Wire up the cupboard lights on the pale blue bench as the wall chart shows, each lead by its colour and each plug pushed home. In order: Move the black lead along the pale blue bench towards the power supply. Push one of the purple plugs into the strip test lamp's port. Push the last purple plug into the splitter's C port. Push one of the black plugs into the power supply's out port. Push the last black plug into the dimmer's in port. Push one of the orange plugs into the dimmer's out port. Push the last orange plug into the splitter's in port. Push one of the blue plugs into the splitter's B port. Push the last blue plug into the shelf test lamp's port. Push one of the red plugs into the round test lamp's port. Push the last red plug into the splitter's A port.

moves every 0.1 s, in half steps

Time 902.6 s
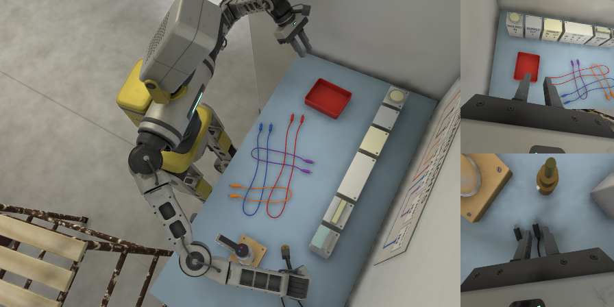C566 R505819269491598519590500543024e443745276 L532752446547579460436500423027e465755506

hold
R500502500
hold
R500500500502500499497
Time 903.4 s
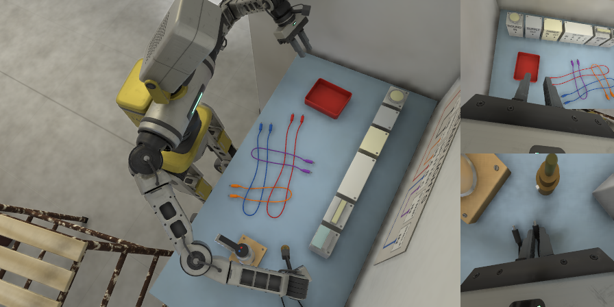C566 R505820269491598519590500543011e443746277 L532752446547579460436500423027e465755506

R500500500
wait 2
R500484500
R500462500
R500436500503506501500
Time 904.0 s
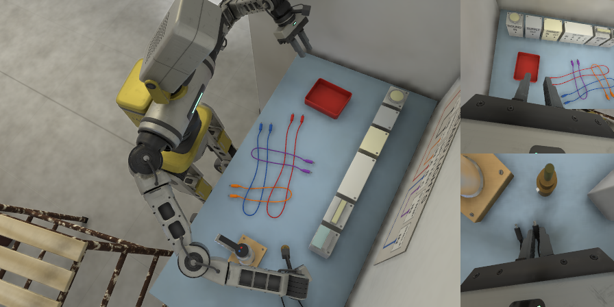C566 R505815270491598519590500543011e442744276 L532752446547579460436500423027e465755506

R500418500506514503500e487460482
R499410498509524504500
R497408499512530505500
R497406499514534504500
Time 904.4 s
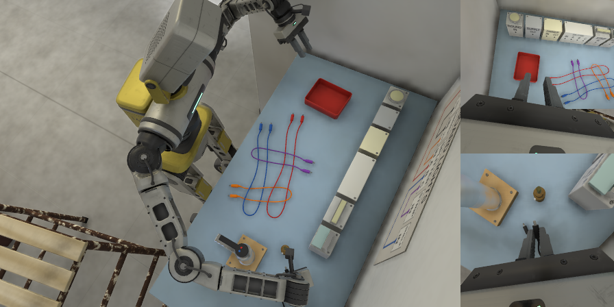C566 R505798269493596526596499528011e439737272 L532752446547579460436500423027e465755506

R497406499514536504500
R498408501515536503500
R500408500515536503500
R500408500514536501500
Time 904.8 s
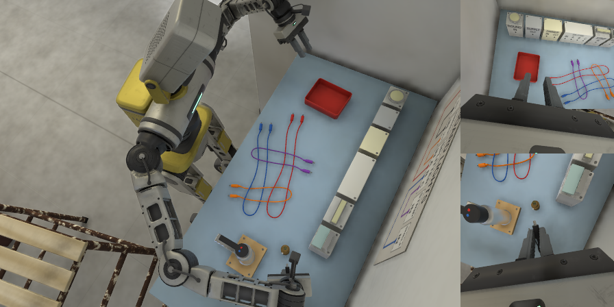C566 R505778269500593537600500502011e436730269 L532752446547579460436500423027e465755506

R500406500513536499500
R499406498515534498500
R502406499514534496500
R503408498514536496500
